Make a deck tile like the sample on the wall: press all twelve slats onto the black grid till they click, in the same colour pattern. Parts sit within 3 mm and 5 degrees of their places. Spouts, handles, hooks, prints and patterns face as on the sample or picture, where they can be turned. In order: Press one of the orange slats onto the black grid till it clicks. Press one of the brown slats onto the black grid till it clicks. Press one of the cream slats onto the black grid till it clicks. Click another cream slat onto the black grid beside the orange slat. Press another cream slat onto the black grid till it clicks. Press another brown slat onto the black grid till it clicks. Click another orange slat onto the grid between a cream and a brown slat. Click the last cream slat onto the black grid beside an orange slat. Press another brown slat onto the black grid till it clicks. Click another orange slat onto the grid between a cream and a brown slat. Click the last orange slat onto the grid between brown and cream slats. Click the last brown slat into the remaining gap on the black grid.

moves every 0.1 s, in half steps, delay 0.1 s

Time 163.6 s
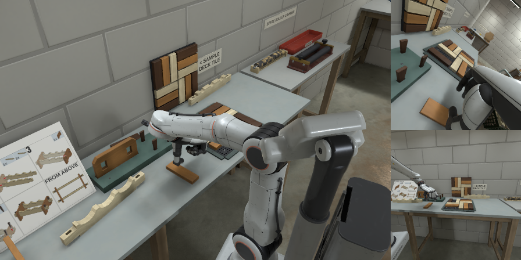C538 R491720486500600501565499576031t522530658i523603660m509562606r486557594l470555585e545624390

R477520473498496502500
R489512483
hold
R500498500
hold
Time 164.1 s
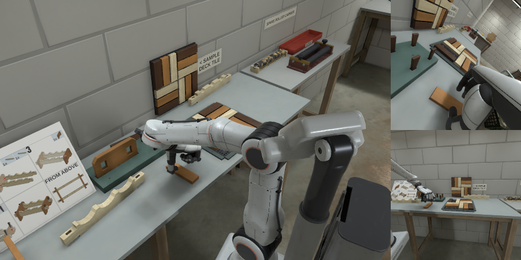C538 R487724481500600500563500578031t522530658i523603660m509562606r486557594l470555585e544624390

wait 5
R502500500
hold
hold
hold
R493510503
R489524506
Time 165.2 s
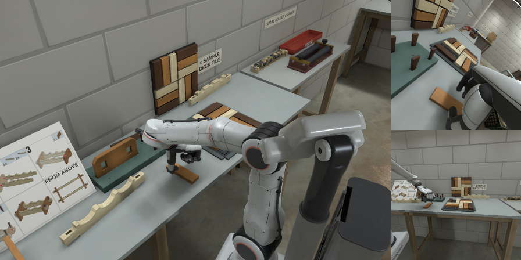C538 R487724481500600500563500578031t522530658i523603660m509562606r486557594l470555585e544624390

R489528504500502500500
R494526501
R498520500
R500516500t501503497i500497497
R502510500t502509497i501492497
